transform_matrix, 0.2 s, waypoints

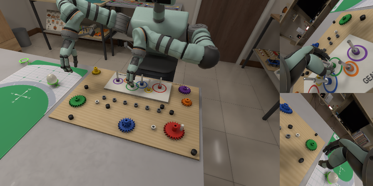R 635 -272 126, 0 0 -100, 100 -1 0, 27, tips 12 19 104, 20 59 105, 6 59 106. L 552 -30 55, 0 0 -100, -100 0 0, 27, tips 13 -19 104, 20 -59 105, 5 -59 105. Base. Camera 1075 151 482, -71 -19 -67, -29 96 3
right matrix: 0.008 1.000 0.001 0.635 1.000 -0.008 0.003 -0.272 0.003 0.001 -1.000 0.126; gripper: 0.027; thumb: 0.012 0.019 0.104; index: 0.020 0.059 0.105; middle: 0.006 0.059 0.106
left matrix: -0.003 -1.000 -0.004 0.552 -1.000 0.003 0.001 -0.030 -0.001 0.004 -1.000 0.055; gripper: 0.027; thumb: 0.013 -0.019 0.104; index: 0.020 -0.059 0.105; middle: 0.005 -0.059 0.105
base: 0.000 0.000 0.000

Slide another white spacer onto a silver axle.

right matrix: 0.008 1.000 0.001 0.635 1.000 -0.008 0.004 -0.272 0.004 0.001 -1.000 0.126; middle: 0.006 0.059 0.105
left matrix: -0.003 -1.000 -0.007 0.552 -1.000 0.003 0.001 -0.030 -0.001 0.007 -1.000 0.082; gripper: 0.028; index: 0.020 -0.059 0.106
